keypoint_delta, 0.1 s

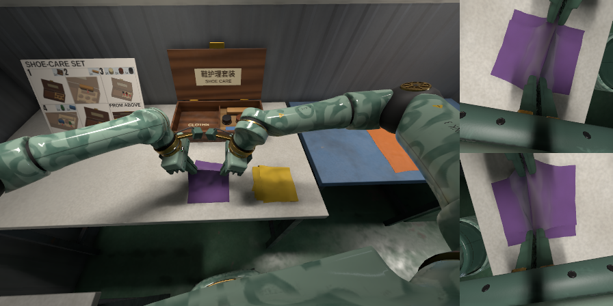R -19 471 292, -36 93 0, -1 0 100, 3. L -121 470 297, 32 95 2, 1 1 -100, 3. Base. Head -12 52. Camera 1349, 0 79 61, 100 0 0

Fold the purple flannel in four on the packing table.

R498474465501499502501500493 L498474462501500505501500496 B500500500 E500500
